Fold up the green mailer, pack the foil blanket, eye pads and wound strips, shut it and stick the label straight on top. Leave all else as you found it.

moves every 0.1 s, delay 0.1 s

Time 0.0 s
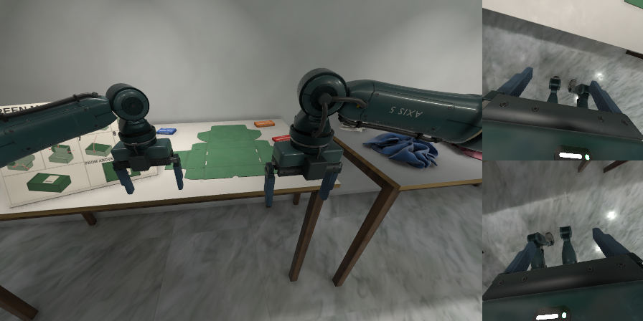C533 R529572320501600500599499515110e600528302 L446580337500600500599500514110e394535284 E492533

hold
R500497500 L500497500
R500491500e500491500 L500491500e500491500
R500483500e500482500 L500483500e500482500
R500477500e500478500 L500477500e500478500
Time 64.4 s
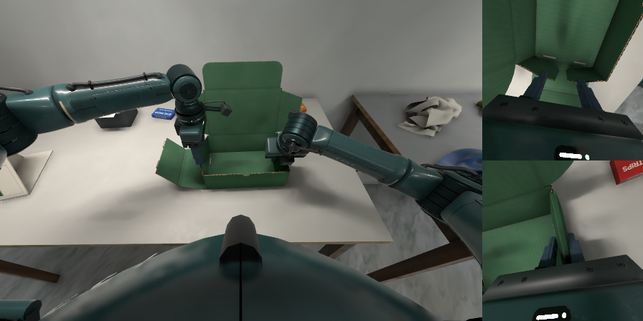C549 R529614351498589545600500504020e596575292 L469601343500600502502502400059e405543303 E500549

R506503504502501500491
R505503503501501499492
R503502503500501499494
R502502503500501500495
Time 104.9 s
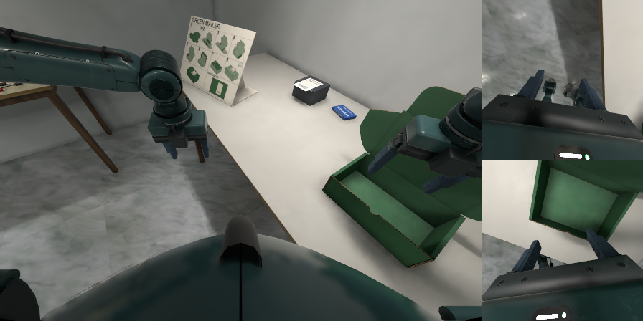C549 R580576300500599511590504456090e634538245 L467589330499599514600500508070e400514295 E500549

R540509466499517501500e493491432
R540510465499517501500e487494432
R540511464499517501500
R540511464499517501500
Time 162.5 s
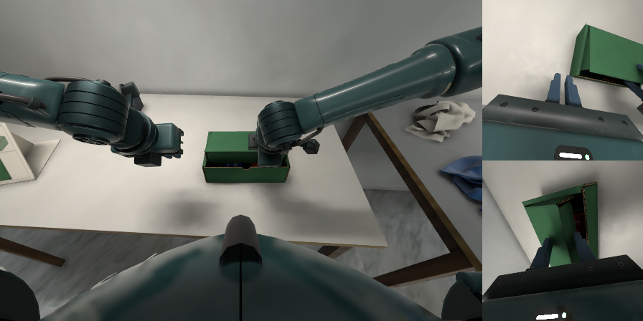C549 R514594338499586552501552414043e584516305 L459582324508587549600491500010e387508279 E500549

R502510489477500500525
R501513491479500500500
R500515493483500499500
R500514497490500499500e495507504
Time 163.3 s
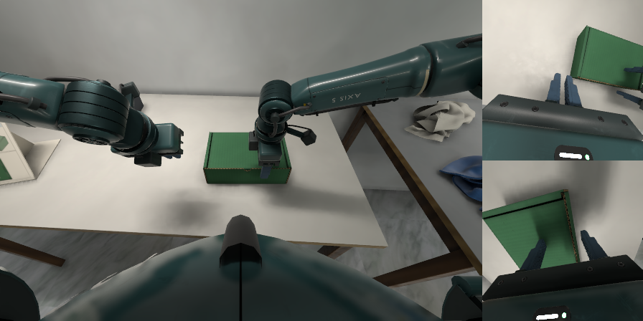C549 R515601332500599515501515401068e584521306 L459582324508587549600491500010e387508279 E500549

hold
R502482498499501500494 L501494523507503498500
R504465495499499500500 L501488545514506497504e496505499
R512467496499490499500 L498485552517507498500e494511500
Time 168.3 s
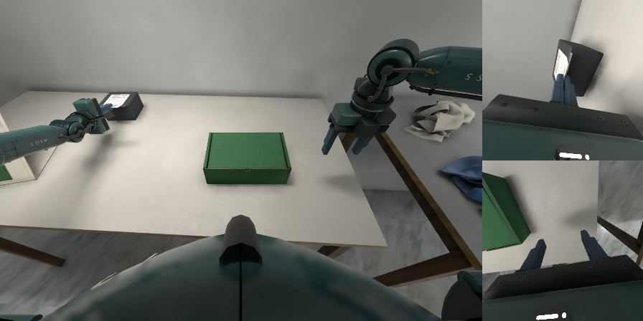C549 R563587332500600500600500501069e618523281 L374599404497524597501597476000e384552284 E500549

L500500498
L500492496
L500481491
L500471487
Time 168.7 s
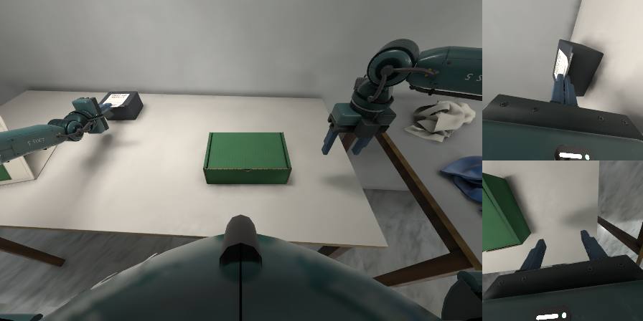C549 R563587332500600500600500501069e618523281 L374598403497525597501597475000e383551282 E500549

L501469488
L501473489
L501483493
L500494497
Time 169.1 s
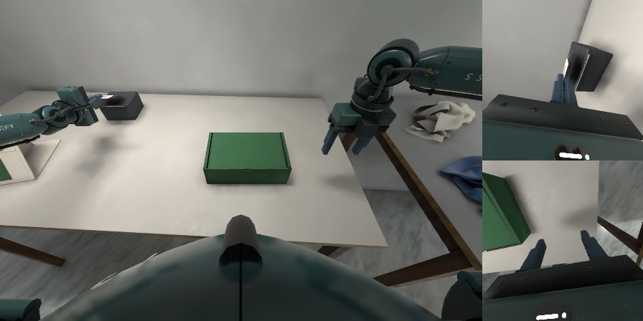C549 R563587332500600500600500501069e618523281 L374586398497526597501597474000e377541276 E500549

hold
hold
R490500507500511500488 L518499493
R479501514500523501474 L536499486e498483496
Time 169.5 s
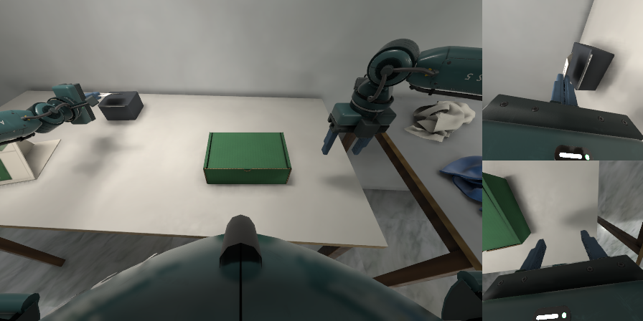C549 R563587332500600500600500501069e618523281 L374584397497526597501597474000e376540275 E500549

R475501516500527501500 L541501483e496490492
R475501516500528500469 L540502482e495499491
R475500515500528500500 L540500482e496502493
R475501515500527500475 L541500483e498503497
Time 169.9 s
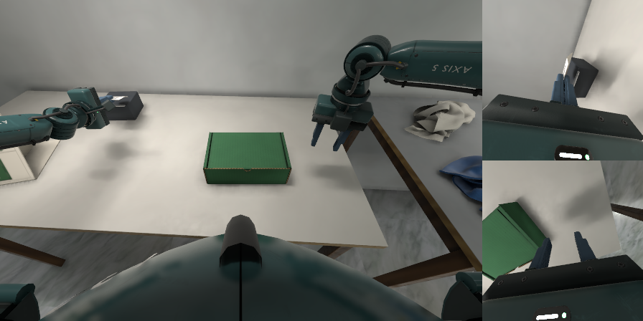C549 R553587338500600500593500463041e610521290 L390584390497526597501597474000e375535272 E500549

R475501516500527501500 L541500483e499505499
R474501517500528501488 L541500483e502503503
R473501517501530500500 L541500483500501500500e504500507
R472500518501532500497 L541499484
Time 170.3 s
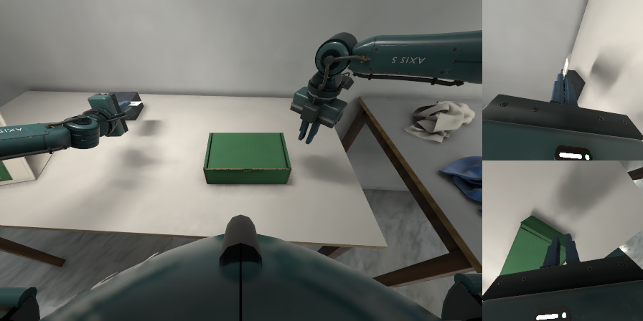C549 R542588345500600499570500429011e600520298 L408584382497526597501597474000e375537272 E500549

R472500518500532501500 L541500483
R472501519500532501494 L542500483
R471501519500532500500 L542500483
R473501517500529500500 L541500483e514499519
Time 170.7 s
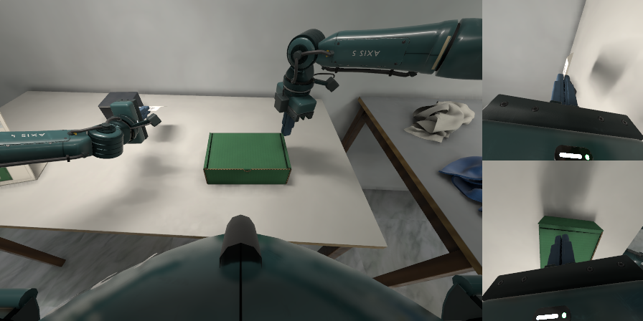C549 R530589353500600500529500404000e586520305 L426584375498526597501597474000e377537276 E500549

R483500510501518500500 L541500483e517498522
R495500503 L541499483500501500500e517500521
L541499482e520503522
L541500483e523503524
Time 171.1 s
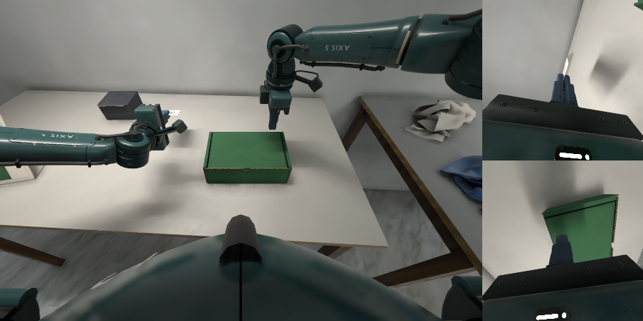C549 R522588357500600500501500400000e578520308 L444583367498526597500597474000e384536285 E500549

R500500500500500500500 L541501483e527506525
L541500483e528506524
L541500483e530508523
L541499483e535506523
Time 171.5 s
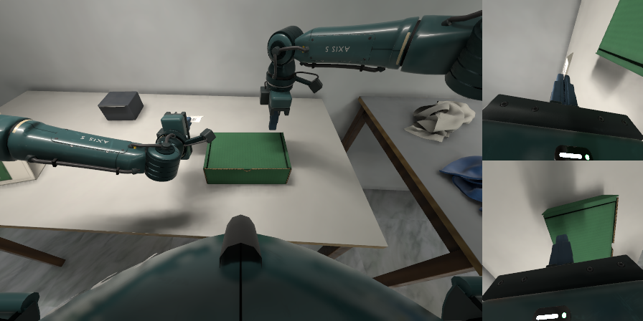C549 R522588357500600500501500400000e578520308 L462584360498526597500597474000e395539296 E500549

L541500482
L541500482
L541500483
L541500483500501500500e541509514
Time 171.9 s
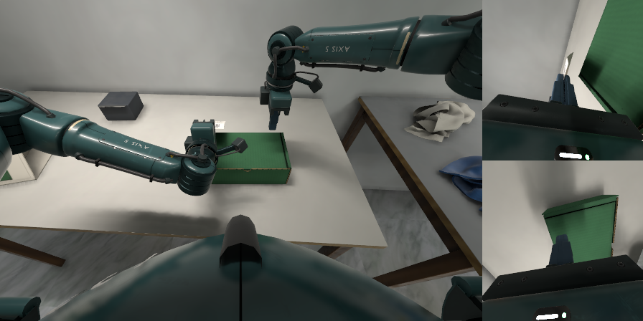C549 R522588357500600500501500400000e578520308 L480583352498526597500597474000e411543305 E500549

L541500483e541506512
L540500483
L538502483
L533505485
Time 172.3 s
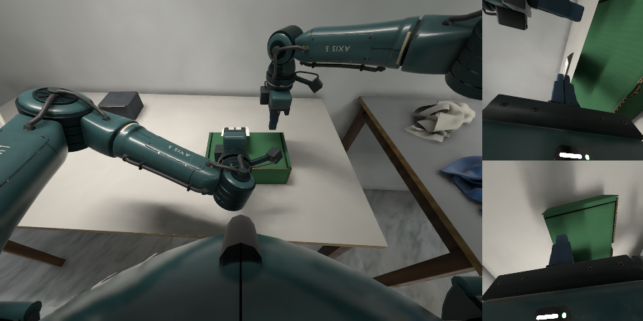C549 R522588357500600500501500400000e578520308 L498583344499526597500597474000e429547311 E500549

L520513490
L508520494
L502522495
L500521495e505509498
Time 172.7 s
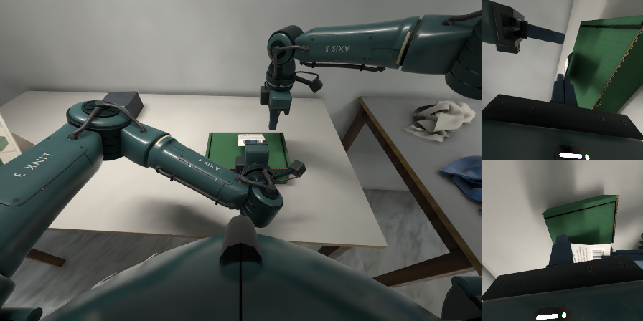C549 R522588357500600500501500400000e578520308 L508588340499526597500597474000e440553311 E500549

L500519495
L500515496
L500509497
hold
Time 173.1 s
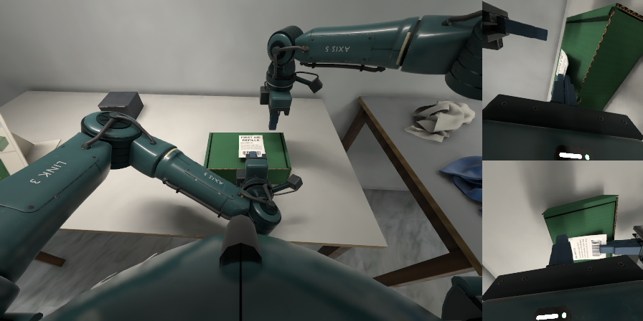C549 R522588357500600500501500400000e578520308 L508597338499526597500597474000e442557310 E500549

hold
hold
hold
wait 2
L500499500
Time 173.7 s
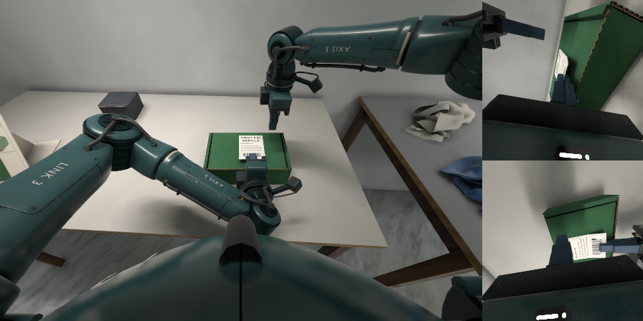C549 R522588357500600500501500400000e578520308 L508597337499526597500597474000e442558310 E500549

hold
hold
hold
R485508501
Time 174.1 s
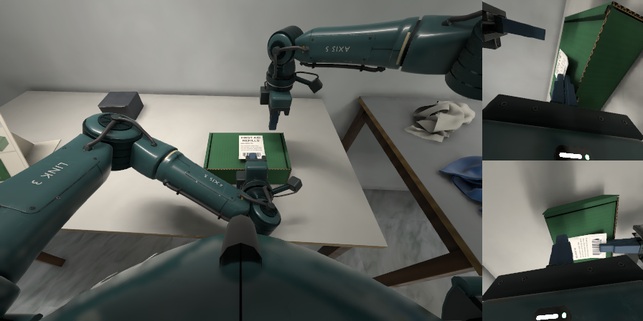C549 R522588357500600500501500400000e578520308 L508597337499526597500597474000e442557310 E500549

R470515501
R463518501
R466517501
R479518500
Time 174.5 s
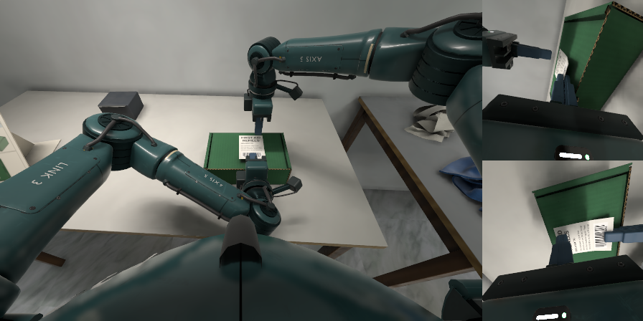C549 R510595358500600500501500400000e569524311 L508597337499526597500597474000e442557310 E500549

R493517500
R500511500
L500500500500500500512
L500499500
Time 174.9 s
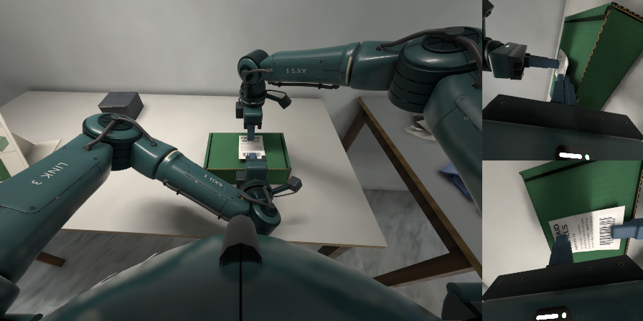C549 R506600358500600500501500400000e564527312 L508597338499526597500597474001e442557310 E500549

L500497499500500500510
L500498492
L500498484499500500505
L500498479
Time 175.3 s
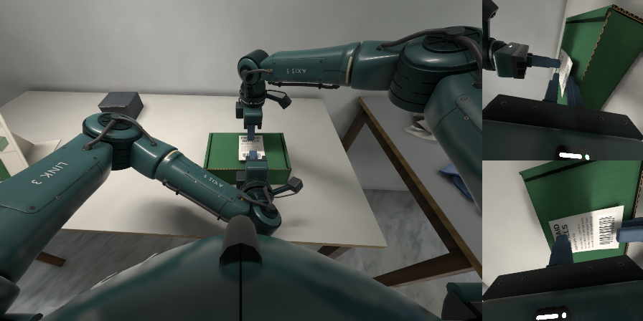C549 R507600358500600500501500400000e564527312 L508596335499525597500597475018e442557310 E500549

R500502500 L500499479e496528492
R500496500e500494499 L500498487e492531491
R500490497 Le495515495
R500490482
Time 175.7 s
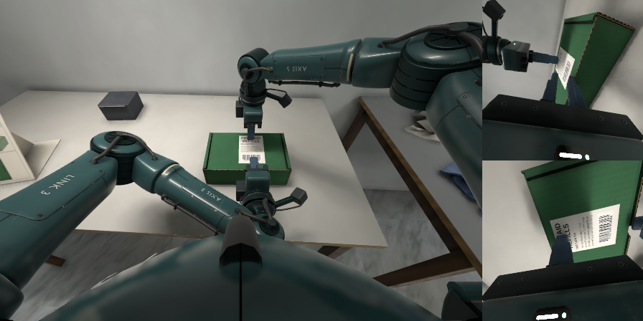C549 R507598358500600500501500400000e564526312 L508595328499526597500597474019e442565307 E500549

R500496468
R501506476
R500514491
R500511499
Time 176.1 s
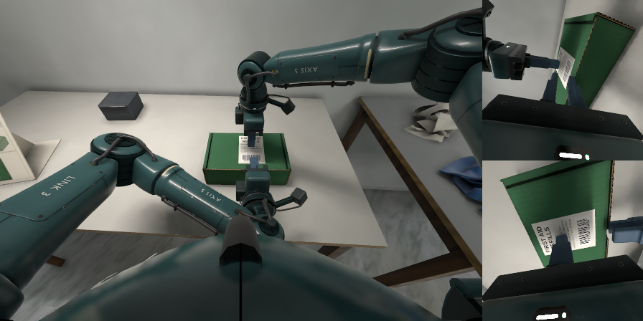C549 R507598348500600501501501400000e569522311 L508595328499526597500597474020e441566307 E500549

hold
R500496500
R500490497
R500490482
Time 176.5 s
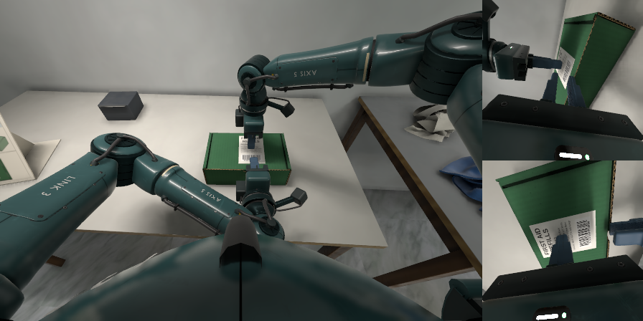C549 R507598348500600500501500400000e569523311 L508595328499526597500597474019e441566307 E500549

R499496468
R500506476
R500514491
R500512500
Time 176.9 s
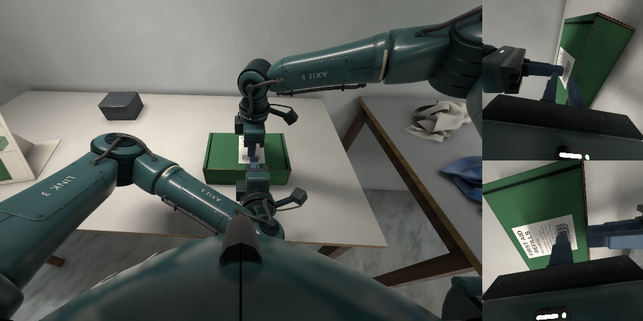C549 R507598339500600501501501400000e572520309 L508595329499526597500597474020e441566307 E500549

hold
hold
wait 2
R501485500
R504470499500498501511
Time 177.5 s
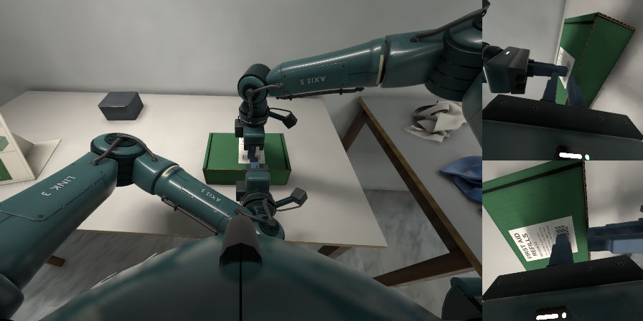C549 R507600339500600500501500400000e572521310 L508595329499526597500597474020e441566307 E500549

R509472498500486501500
R515485497500473500521e515493494
R518492496500467499500
R520494495500465499514
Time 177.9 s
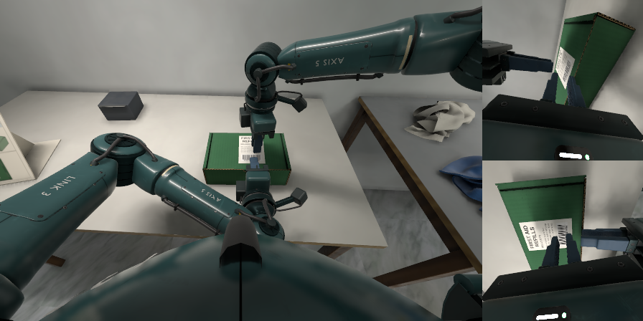C549 R510590338500600500521500402019e577517307 L508595328499526597500597474019e441566307 E500549

R521495495500465500500
R521495496500465500506
R520495496500465499500
R520495495500465499504 L497499501498500499506
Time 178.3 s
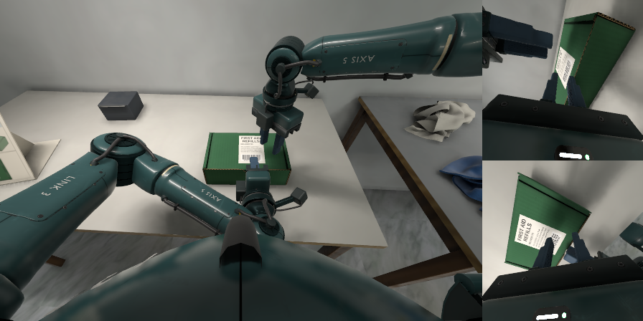C549 R519587336499600501568501426037e587518304 L508595328499526597500597474019e441566307 E500549

R520494495500466499500e519499490 L485493504486500494500
R521494495500466499503e518499490 L472486506473501489509
R520494495500465499500e519501489 L464484506469501486500
R519495495500467500500e516502490 L463485505470498485505
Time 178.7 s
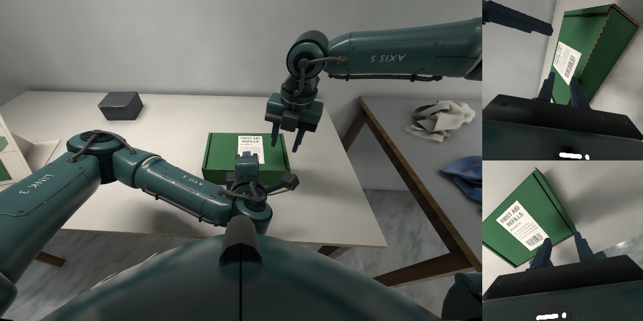C549 R528585334500600500595500470044e595518300 L501592330502545589508589455031e429564307 E500549

R512497497500480500500 L462490505474488485500
R504499499 L460497505478478487505
L458503505479473488500e477501488
L457504504480473489505e475490489
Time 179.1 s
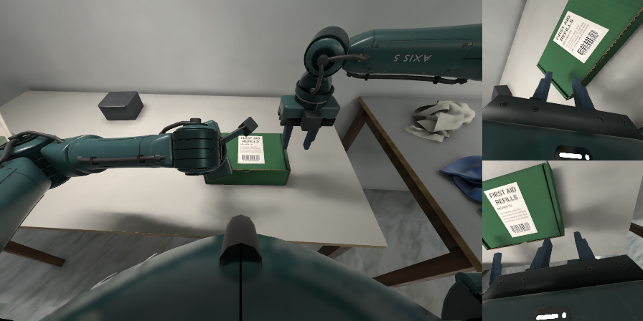C549 R534583332499600500600501501044e600519297 L485587332504575566536560429041e409562301 E500549

L458504503480473489500e471484488
L462502502480472489505e475483489
L472497498481472489500e482479493
L482492493482471490504e490478498
